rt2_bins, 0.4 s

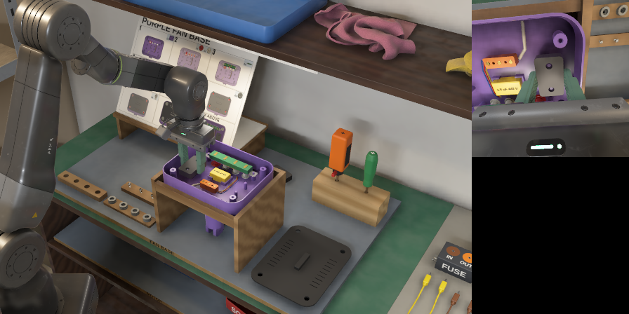R 428 -337 978, 0 0 -100, 56 83 0, 39. Camera -757 -458 1908, 79 1 -61, 1 -100 -1

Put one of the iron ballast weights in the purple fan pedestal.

0 128 128 122 128 128 128 190
